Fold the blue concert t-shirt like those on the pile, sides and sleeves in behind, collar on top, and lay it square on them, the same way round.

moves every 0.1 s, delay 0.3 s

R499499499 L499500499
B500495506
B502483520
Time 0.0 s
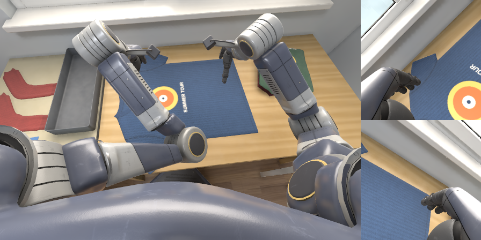C566 R539612351500600500506500600096t515488623i521606624m504606625r487607622l472604602e591603288 L462609343500600500494500400096t515512623i521394624m504394625r487393622l472396602e501603274 E503566

L501499499 B503469536
B504462545
B504463543
B503474530
B501489513
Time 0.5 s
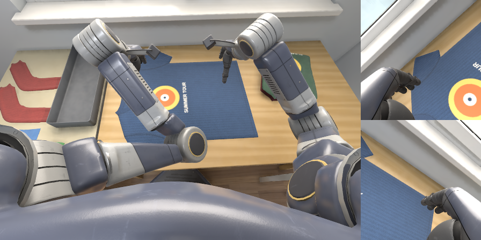C566 R539611352500600500506500600096t515488623i521606624m504606625r487607622l472604602e592603286 L463609343500600500494500400096t515512623i521394624m504394625r487393622l472396602e501603274 E503566

hold
R492498498
hold
hold
hold
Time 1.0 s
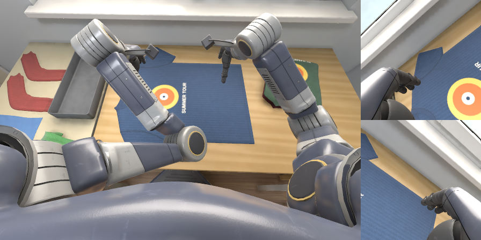C566 R538611351500600500506500600096t515488623i521606624m504606625r487607622l472604602e591603288 L462609343500600500494500400096t515512623i521394624m504394625r487393622l472396602e501603274 E503566

hold
hold
hold
hold
hold
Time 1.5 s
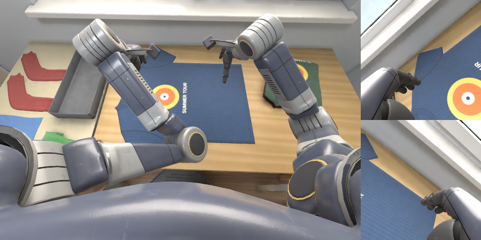C566 R539612351500600500506500600096t515488623i521606624m504606625r487607622l472604602e591603287 L462609343500600500494500400096t515512623i521394624m504394625r487393622l472396602e501603274 E503566

L500498501501500500500
L499495504502500500500
L498491508504499500500e495501507
L497487512505499500500e492503511
L496483516507499500500e490503514
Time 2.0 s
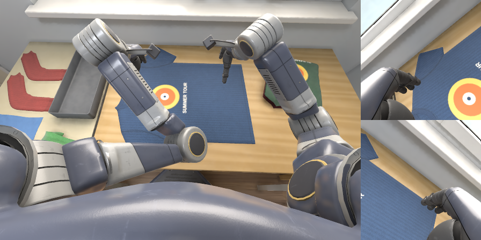C566 R539612351500600500506500600096t515488623i521606624m504606625r487607622l472604602e591603288 L462608344500600501494501400096t515512623i521394624m504394625r487393622l472396602e501603274 E503566

L496478520509499499500e488502516
L496474522510499500500e485503518
L495471523511499500500e483503520
L495470524512500500500e480504522
L495468525512500501500e476504523
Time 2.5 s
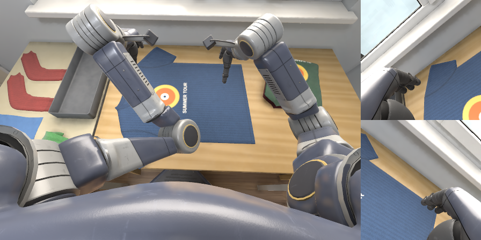C566 R539612351500600500506500600096t515488623i521606624m504606625r487607622l472604602e591603287 L461599353500599513496513401096t515512623i521394624m504394625r487393622l472396602e497604280 E503566

L495468524511500502500e472504523
L496469523511501502500e469505521
L497473522510502503500e466505520
L498477520509502503500e463505518
L498483519507502503500e460505516
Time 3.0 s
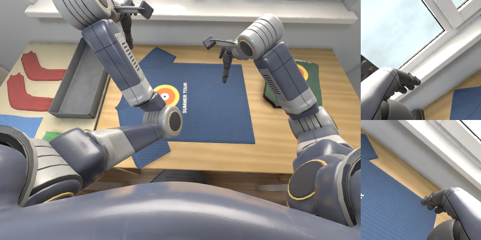C566 R539612351500600500506500600096t515488623i521606624m504606625r487607622l472604602e591603287 L459582368497594533496533406096t515512623i521394624m504394625r487393622l472396602e485605293 E503566

L498490518504502504500e458505514
L498498517502502504500e456504511
L497504516501503503500e455503507
L495509516500504503500e454502504
L493514515498504503500e453500502
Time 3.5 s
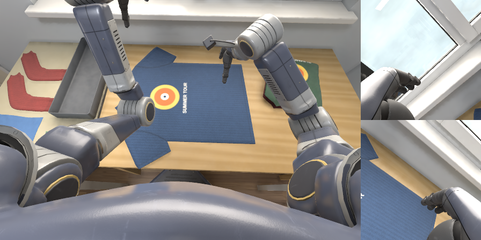C566 R539612351500600500506500600096t515488623i521606624m504606625r487607622l472604602e591603287 L458572380492589544489544411096t515512623i521394624m504394625r487393622l472396602e464607303 E503566

L491521512495504502500e453499499
L488527509494503501500e455499495
L484533507492502500500e457499491
L481538503490501499500e460499489
L478540500490499498500e463499487
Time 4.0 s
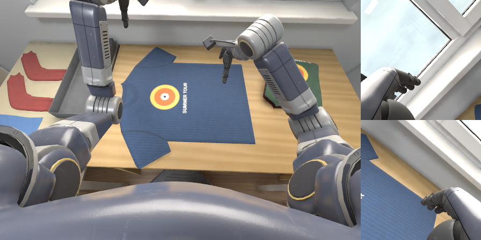C566 R539612351500600500506500600096t515488623i521606624m504606625r487607622l472604602e591603287 L455581388490591540481538409096t515512623i521394624m504394625r487393622l472396602e439608305 E503566

L477541497490498497500e466499485
L477540493489497497500e469497484
L477539491489496497500e473497484
L477536490490496496500e477498485
L479532489491496496500e481499486
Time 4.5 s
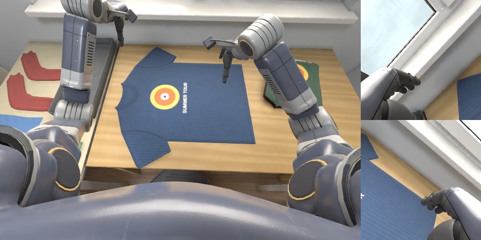C566 R539611351500600500506500600096t515488623i521606624m504606625r487607622l472604602e592603287 L444603388492597522483521404096t515512623i521394624m504394625r487393622l472396602e418607298 E503566

L482527489492496497500e484498487
L486522490494497497500e487498489
L489517491495497497500e490499492
L492512493496498498500e494499495
L495506496e497498498
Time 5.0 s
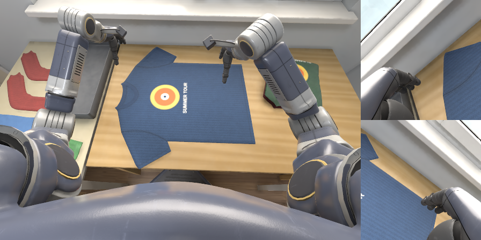C566 R539612351500600500506500600096t515488623i521606624m504606625r487607622l472604602e592603287 L433622382498600504491504400096t515512623i521394624m504394625r487393622l472396602e406607290 E503566

hold
hold
hold
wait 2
L501498498
hold
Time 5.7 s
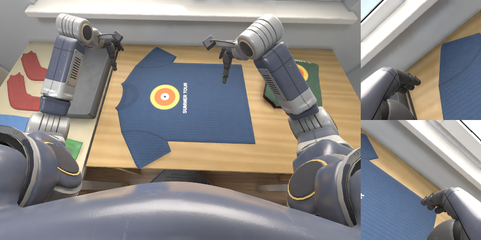C566 R539612351500600500506500600096t515488623i521606624m504606625r487607622l472604602e592603287 L430626380500600500493500400096t515512623i521394624m504394625r487393622l472396602e402606287 E503566

L501499498500499500500
hold
hold
R509497498500503500500
R519495496500507500500
R525493496500510500500
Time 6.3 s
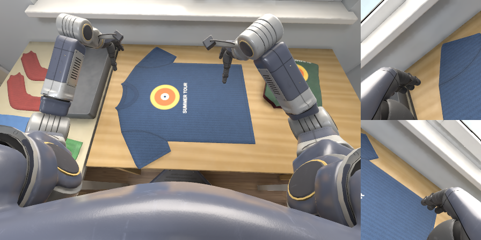C566 R539612351500600500506500600096t515488623i521606624m504606625r487607622l472604602e592603287 L430626380500600500494500400096t515512623i521394624m504394625r487393622l472396602e402606287 E503566

R528493495500511500500
R532492495500512500500 L500499499
R534491494500513500500e511497492
R536490494500514500500e512495492
R537490494500514500500e511496492
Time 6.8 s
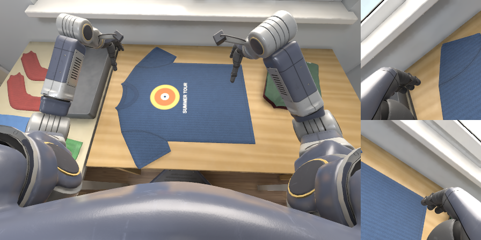C566 R549609350500600500519500598096t515488623i521606624m504606625r487607622l472604602e594603285 L430626380500600500494500400096t515512623i521394624m504394625r487393622l472396602e402606287 E503566

R539490494500515500500e510496492
R540490493500515499500e510495492
R540489494500515499500e510494493
R540489494500516500500e510493494
R539490494500516500500
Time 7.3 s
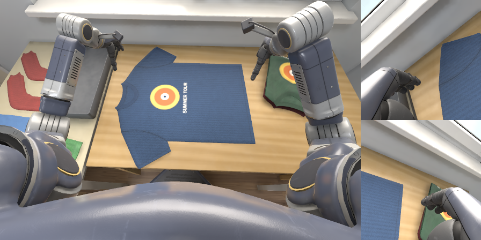C566 R569604347499600500545501590096t515488623i521606624m504606625r487607622l472604602e600602280 L430626380500600500494500400096t515512623i521394624m504394625r487393622l472396602e402606287 E503566

R538490494500515499500
R536490494500514499500
R534491494500513500500
R532492494500512500500e509491495
R529492495500511499500e511488494
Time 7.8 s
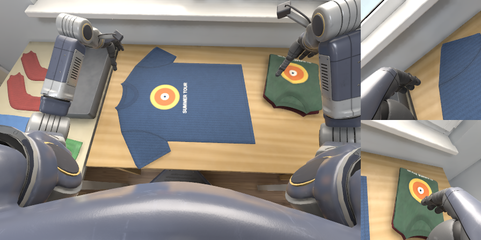C566 R590599344500600500569500573096t515488623i521606624m504606625r487607622l472604602e605598276 L430626380500600500494500400096t515512623i521394624m504394625r487393622l472396602e402606287 E503566

R524493496500510499500e509489496
R520494496500508500500e507491497
R511496497500504500500
hold
hold
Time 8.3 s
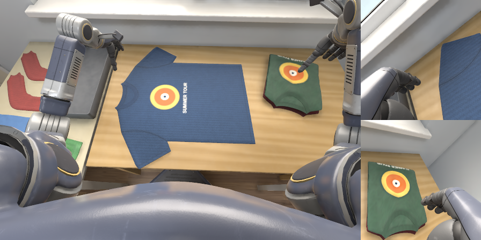C566 R607594342500600500583500555096t515488623i521606624m504606625r487607622l472604602e610593273 L430626380500600500494500400096t515512623i521394624m504394625r487393622l472396602e402606287 E503566

R499500499
hold
hold
hold
R500499498
hold
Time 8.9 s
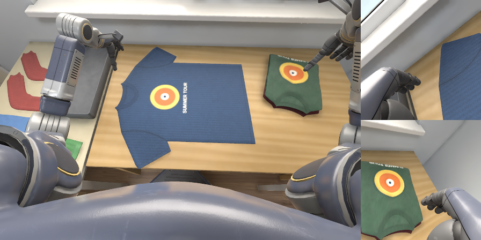C566 R610594341500600500585500552096t515488623i521606624m504606625r487607622l472604602e611592272 L430626380500600500494500400096t515512623i521394624m504394625r487393622l472396602e402606287 E503566

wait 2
R495505506500498500500m500499500 L500502502r500501500
R491510514500496500500t500501500m500499500r500499500l500499500 L500505505t500499500l500501500
R489514518500494500500t500505502i500497501m500499500 L500507507t500495502i500503501m500502500r500501500
R488516520501493500500t500502501i500498501m500498500r500498500l500499501e495504505 L501507507t500498501i500502501r500502500l500501501
R487518521501492500500 L501508507
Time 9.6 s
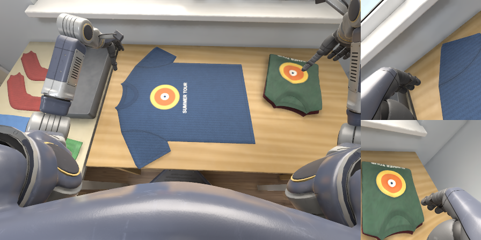C566 R608596344500600500584500555096t515488623i521606624m504606625r487606622l472604602e610593273 L430627381500600500494500400096t515512623i521394624m504394625r487394622l472396602e402606288 E503566

R487519521500492500500i500499500m500498500r500498500l500499501 L501509508i500501500m500502500r500502500l500501501
R486521522500491500500 L500510508
R486522523501491500500t500501500i500499500m500498500r500498500l500499501 L500510509t500499500i500501500m500503500r500502500l500501501
R486523523501490500500t500506501m500499500 L501512509t500494501m500501500l500501501
R486524523500490500500t500503500m500497500r500498500l500498501 L501512508t500497501i500498499m500502500r500502500l500502501
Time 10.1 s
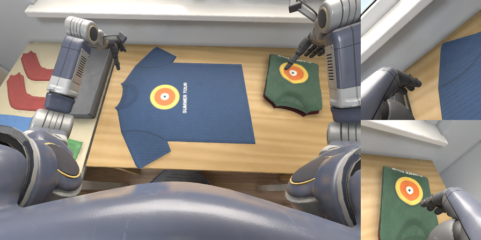C566 R602605355500600499575501566096t515491624i521601626m504604625r488604622l472603603e607595276 L430632386500600500494500400096t515509624i521399626m504396625r488396622l472397603e404606289 E503566

R486526523500490500500t500505501i500504499m500499500e493504506 L501513508t500495501i500496499
R487527522501489500500t500508502i500502500m500497501r500497500l500498501e493504505 L500514508t500500499m500503500r500502500l500501501
R488527520501489500500t500499500i500502499m500498500r500498500e492505504 L501514508t500500499i500498498r500502500
R488528519501489500500t500499499m500497500r500497500e492505505 L501515507t500500499i500500499m500503500r500503500l500501500
R489528519501489500500t500497499i500502499m500501499l500499501 L501515506t500499500i500501499m500501500l500501500
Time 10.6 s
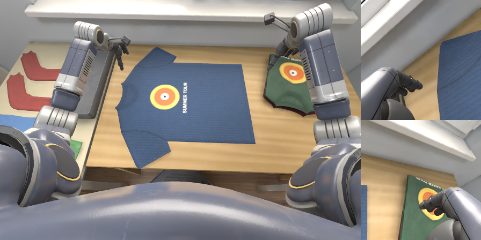C566 R595619369500600499561501579089t515496625i521598627m504601625r488601622l472601604e603599279 L431639391500600500494500400089t515504625i521402627m504399625r488399622l472401605e407606291 E503566

R490528517501489500500t500509501i500497501m500498500r500498500l500498501 L501516506t500493501i500500501m500502500r500502500l500501501
R491528515501489500500t500501500i500499500m500499500 L500516506t500499500i500503500m500502500
R492528514500489500500t500508501i500496501m500497500r500498500l500498501 L500516505t500499500i500504500m500503500r500502500l500502501
R493528512500490500500t500497499i500500499m500497500 L500515504t500496500i500502500m500501500
R493527511501490500500t500499499i500498499m500497500r500497500l500499500 L500516503t500499500i500500499m500502500r500503500l501500500
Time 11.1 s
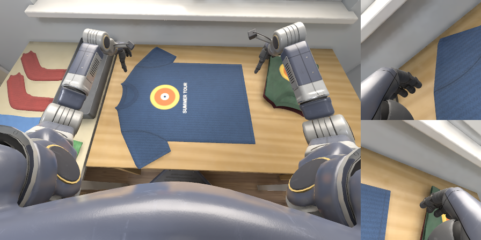C566 R588637380500600500541500591082t515501625i521598626m504598625r488598622l472597606e598602281 L431649396500600500494500400084t515501625i521401626m504403625r488402622l472402605e410607294 E503566

R495526509501490500500r500498500 L501515503t500497500i500501500l500501501
R496525507501491500500t500500499i500497500m500498500r500498500 L501515502t500493500i500504500m500503500r500502500l500502501
R496524506501491500500t500506500m500497500e495500505 L500514502t500499500i500501500m500501500
R497523505500492500500t500501500i500498500m500498500r500498500l500499501e496498506 L500513501t500495500i500503500m500502500r500502500
R498521504500493500500 L500512501t500503500i500501500
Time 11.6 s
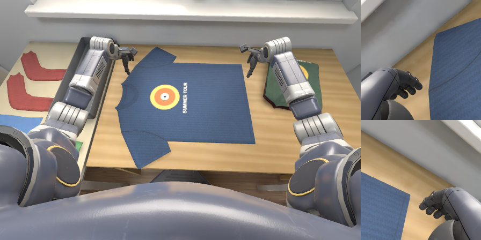C566 R585652387500600500523500597080t515500624i521595625m504595625r488595622l472595607e594605283 L431658398500600500494500400077t515498624i521405626m504406625r488405621l472405607e413607295 E503566

R498519503501493500500t500499500i500499500m500499500 L500512500500501501500i500502500m500502500l500499500
R499517502501494500500i500499500 L500510500
R499514501500495500500 L500508500500500500500
R499508500500497500500 L500504500
L500501499
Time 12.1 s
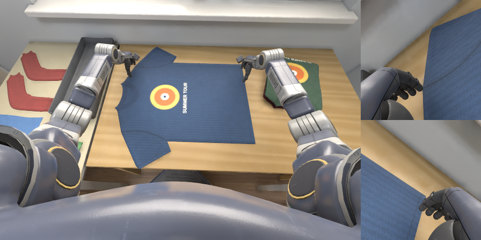C566 R584663389500600500510500599076t515502624i521593626m504592625r488593622l472594607e592605285 L431664399499600500493500400074t515497625i521408626m504408625r488407621l472406608e415608296 E503566

hold
hold
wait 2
R500501499 L500501499
R500503499 L500503499e500497503
R500505499 L500505500e500496503
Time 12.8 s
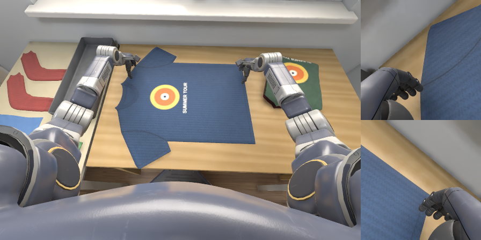C566 R584666390500600500506500600075t515502624i521592626m504592625r488593622l472594608e590605286 L431666399500600500494500400075t515498625i521408626m504408625r488407621l472406607e416608296 E503566

R501506500 L499506500
R501507500 L500507500
R501507500 L500507500
R500507500 L500507500
R500506499 L500506499
